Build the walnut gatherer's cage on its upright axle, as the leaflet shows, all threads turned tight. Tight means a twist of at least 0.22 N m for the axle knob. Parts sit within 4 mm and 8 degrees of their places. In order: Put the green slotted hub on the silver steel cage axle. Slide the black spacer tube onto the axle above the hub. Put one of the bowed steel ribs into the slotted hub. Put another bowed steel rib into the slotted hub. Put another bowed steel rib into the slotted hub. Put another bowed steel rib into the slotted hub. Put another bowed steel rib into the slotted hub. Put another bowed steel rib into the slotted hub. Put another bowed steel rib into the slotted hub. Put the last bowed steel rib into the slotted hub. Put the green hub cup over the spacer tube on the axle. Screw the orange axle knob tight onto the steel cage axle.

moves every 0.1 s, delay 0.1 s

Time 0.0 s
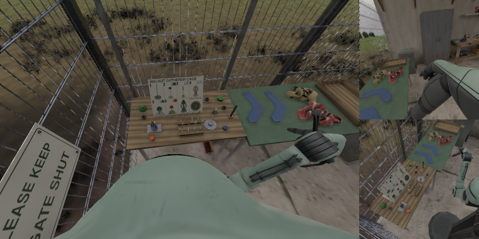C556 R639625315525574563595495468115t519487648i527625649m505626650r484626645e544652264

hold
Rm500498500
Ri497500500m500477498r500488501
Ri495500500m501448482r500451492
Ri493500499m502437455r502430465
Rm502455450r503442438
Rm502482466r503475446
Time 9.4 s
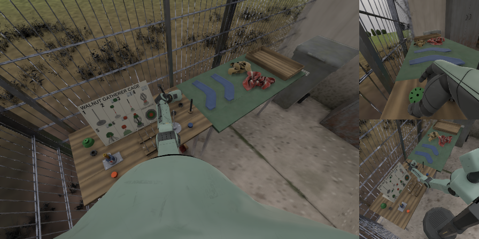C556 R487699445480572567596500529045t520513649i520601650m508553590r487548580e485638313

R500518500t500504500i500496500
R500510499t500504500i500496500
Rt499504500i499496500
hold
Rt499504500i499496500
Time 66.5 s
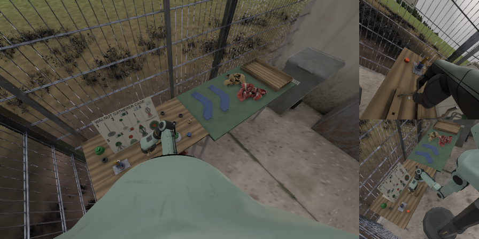C556 R445721332488599494407487466003t519540648i521573650m508552590r486549580e494663266

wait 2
Rt500502501i500495500
R500500500t500504501i501494500
Rt500505500i501493500
Rt500506500i501493500
Rt500506500
Rt500501499i500497499
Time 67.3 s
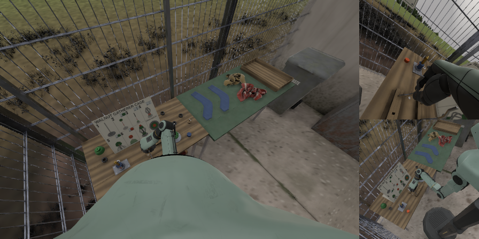C556 R445721332488599494407487466000t519545649i522566651m508552590r486549580e494663266

R501501500t501506497i501492497m500500499r500500499
R501499500t502512495i503486495m500499496r500500496
R500489499t502516494i503484494
R500478500m500500496r500500496
R502471501500501499500t502515495m500500496r500500497
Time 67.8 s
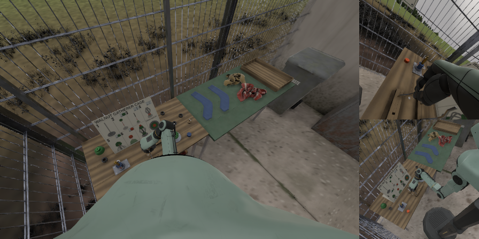C556 R446717331488599494407487466000t519546648i523564650m508552586r486549576e494663266

R506468503500502499500m500500496r500500497
R518469509499507500500m500500496r500501497
R530471516499514500500
R539476520500519500500m500500496r500501497
R544480522500521500500
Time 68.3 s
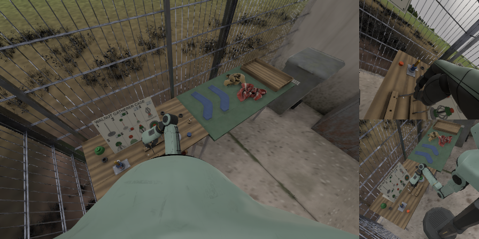C556 R456701337488599496403487481000t519546648i523563650m508552580r486550571e497663265

R546483523500523499500m500501497r500501497
R546485523500525499500
R546487523500526499500
R546488524500526499500t503515495m500501499r500501499
R546490525500526499500
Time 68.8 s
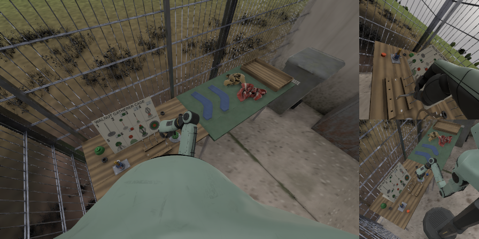C556 R481692350487599502404487526000t519546648i523563650m508553577r486551568e503663265

R545492528501525499500
R539497533501523498500
R531503538500519498500
R517511542501512499500
R504520542501506499500
